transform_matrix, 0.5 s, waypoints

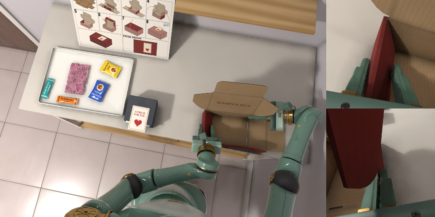R 536 -255 859, -8 93 -37, 100 8 -2, 2. L 456 -81 839, 78 2 -62, 9 -99 7, 36. Base. Camera 273 60 1923, 21 5 -98, 18 -98 -1
right matrix: -0.008 0.997 -0.081 0.536 0.369 0.078 0.926 -0.255 0.929 -0.022 -0.369 0.859; gripper: 0.002
left matrix: 0.615 0.088 0.783 0.456 0.113 -0.993 0.023 -0.081 0.780 0.074 -0.621 0.839; gripper: 0.036
base: 0.000 0.000 0.000

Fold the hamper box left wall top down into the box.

right matrix: -0.004 0.996 -0.093 0.536 0.378 0.088 0.922 -0.253 0.926 -0.031 -0.377 0.857; gripper: 0.000
left matrix: 0.700 0.079 0.709 0.453 0.062 -0.997 0.050 -0.073 0.711 0.009 -0.703 0.830; gripper: 0.018
